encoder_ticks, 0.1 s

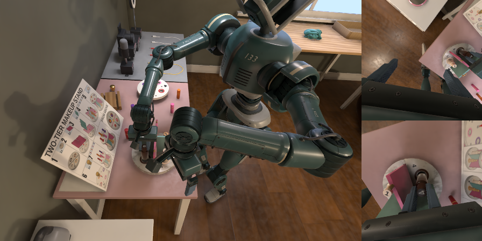R joints 81 -2 -96 53 -95 80 -9, 538 33 122, 0 -1 -100, 90 -43 1, 22. L joints 107 49 -98 85 -79 96 -144, 514 289 324, 0 0 -100, 0 -100 0, 110. Torso joints 443. Base. Camera 664 507 836, -35 -57 -74, -89 45 8
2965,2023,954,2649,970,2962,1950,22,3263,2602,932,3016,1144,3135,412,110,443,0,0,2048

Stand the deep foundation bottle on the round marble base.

2953,2017,949,2636,965,2951,1945,16,3263,2602,932,3016,1144,3135,412,110,443,0,0,2048
